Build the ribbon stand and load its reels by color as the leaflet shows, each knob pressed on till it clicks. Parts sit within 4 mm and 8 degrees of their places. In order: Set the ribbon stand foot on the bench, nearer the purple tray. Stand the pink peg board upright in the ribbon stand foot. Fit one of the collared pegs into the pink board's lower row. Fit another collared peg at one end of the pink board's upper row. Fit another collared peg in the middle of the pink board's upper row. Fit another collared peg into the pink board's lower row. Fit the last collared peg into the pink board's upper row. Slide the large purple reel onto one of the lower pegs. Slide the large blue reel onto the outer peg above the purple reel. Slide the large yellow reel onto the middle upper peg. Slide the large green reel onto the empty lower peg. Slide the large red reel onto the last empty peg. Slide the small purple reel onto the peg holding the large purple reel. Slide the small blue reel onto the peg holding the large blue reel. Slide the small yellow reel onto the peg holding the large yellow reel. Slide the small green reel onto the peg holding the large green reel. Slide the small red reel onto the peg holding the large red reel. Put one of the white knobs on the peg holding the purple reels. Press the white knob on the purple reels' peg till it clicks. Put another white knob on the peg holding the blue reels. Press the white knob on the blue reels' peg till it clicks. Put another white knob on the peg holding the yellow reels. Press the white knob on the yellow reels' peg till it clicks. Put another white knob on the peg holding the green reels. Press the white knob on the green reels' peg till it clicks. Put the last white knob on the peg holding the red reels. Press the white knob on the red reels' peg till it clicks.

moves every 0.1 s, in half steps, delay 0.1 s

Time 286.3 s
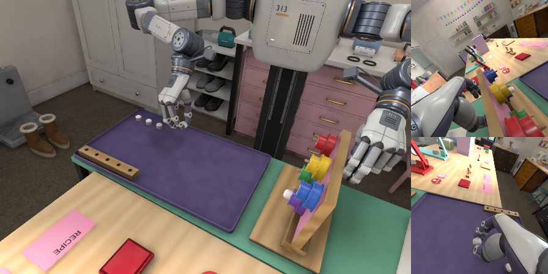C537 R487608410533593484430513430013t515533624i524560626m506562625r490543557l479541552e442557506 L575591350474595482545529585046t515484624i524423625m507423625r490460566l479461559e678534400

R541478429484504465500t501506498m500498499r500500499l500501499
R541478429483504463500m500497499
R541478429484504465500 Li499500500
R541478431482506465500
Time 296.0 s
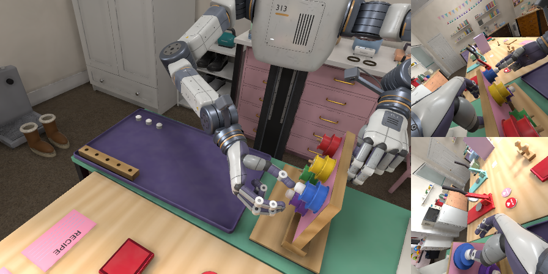C537 R537594335587509451452542423033t516522625i524570625m506570625r490540566l479539560e479580454 L576591349474595481543528586046t515484624i522423626m507423625r490460566l479461559e678534401

Ri500504500 Li505499500
Rt496498500 Li505499500
R519506494t496498500
R503500505
R482494519501500506500t496498501 Li505498500
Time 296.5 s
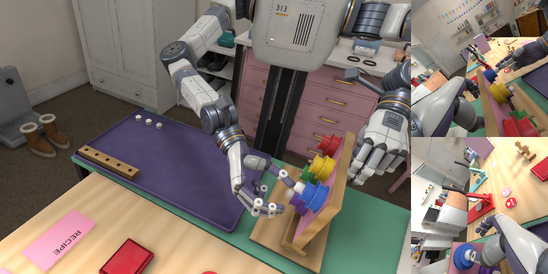C537 R537595335587509451452542423039t516521624i524574625m507574625r490540566l479539560e479580454 L576592349474595481543528586046t515484624i524423626m507423625r490460566l479461559e678534401

R458492541505500511500t497497501e453492536
R436492560508500519500e434480550 Li502499500
R430500580513498528500t502500500e424472563
R432506588514496534500t503501500e427464564 Li500501500
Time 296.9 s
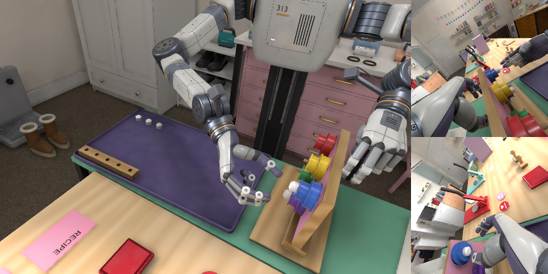C537 R530594342586517452450541424041t512518624i524574625m507574625r490540566l479539560e471578461 L576591350474595482545529585047t515484624i528422626m507423625r490460566l479461559e678533400

R438508588516496535500 Li499501500
R439508590516496535500
R439508592517494537500 Li498501499
R439510590517494537500
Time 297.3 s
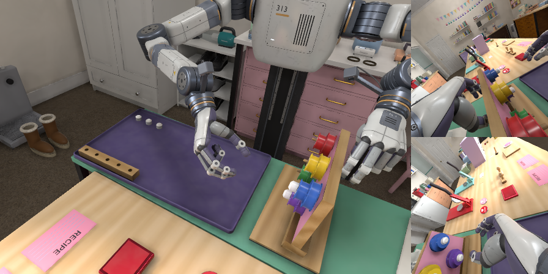C537 R516596360580542457442536427040t515519625i524574625m507574625r490540566l479539560e457571474 L575591350474595482545529585046t515484624i527422626m507423625r490460566l479461559e678534400

R440510588516494535500e459454561 Li498500500
R441512590516494535500 Li497500500
R439510592519494537500
R441512590519494537500 Li498500500
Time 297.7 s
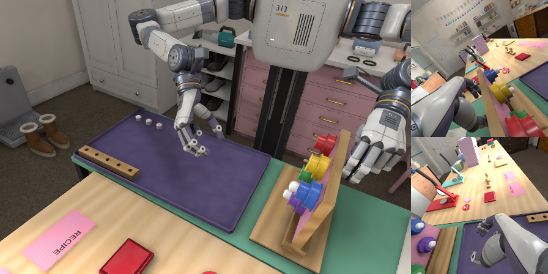C537 R503599379567565465436528429040t515519625i524574625m507574625r490540566l479539560e448563487 L575591350474595482545529585046t515484624i525423625m507423625r490460566l479461559e678533400

R440510588517494537500
R441512590517494537500
R443512589518496535500
R443514589518496535500e489472558
